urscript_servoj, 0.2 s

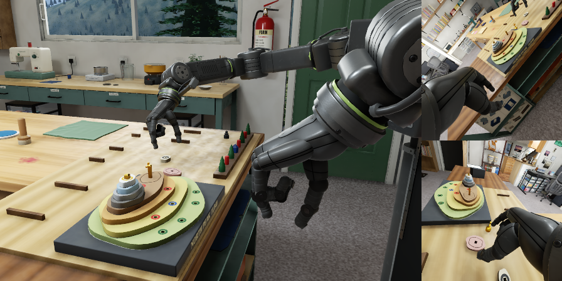R joints 71 56 -76 85 107 -50 -2, 572 -216 95, -21 38 -90, 88 47 0, 41, tips 13 3 104, 13 76 106, 5 37 62, -9 34 56, -18 32 50. L joints 92 78 -86 100 105 -61 -24, 508 345 182, 0 0 -100, -73 68 0, 14, tips 12 -21 104, 13 -58 106, 6 -37 62, -8 -34 55, -18 -33 50. Torso joints 667. Base. Camera 663 649 366, -22 -93 -30, -97 23 1
servoj([1.2335, 0.9833, -1.3244, 1.4881, 1.8600, -0.8805, -0.0336]) # right
rq_move(127) # right
set_thumb([0.013, 0.003, 0.104]) # right
set_index([0.013, 0.076, 0.106]) # right
set_middle([0.005, 0.037, 0.062]) # right
set_ring([-0.009, 0.034, 0.056]) # right
set_little([-0.018, 0.032, 0.050]) # right
servoj([1.6012, 1.3575, -1.5044, 1.7493, 1.8371, -1.0571, -0.4108]) # left
rq_move(211) # left
set_thumb([0.012, -0.021, 0.104]) # left
set_index([0.013, -0.058, 0.106]) # left
set_middle([0.006, -0.037, 0.062]) # left
set_ring([-0.008, -0.034, 0.055]) # left
set_little([-0.018, -0.033, 0.050]) # left
set_torso([0.667])
set_base([0.000, 0.000, 0.0000])

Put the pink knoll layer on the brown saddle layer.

servoj([1.2332, 0.9828, -1.3248, 1.4873, 1.8604, -0.8804, -0.0342]) # right
rq_move(107) # right
set_thumb([0.013, -0.002, 0.104]) # right
set_index([0.016, 0.082, 0.106]) # right
set_middle([0.004, 0.043, 0.082]) # right
set_middle([0.005, -0.036, 0.061]) # left
set_base([0.000, 0.000, -0.0001])
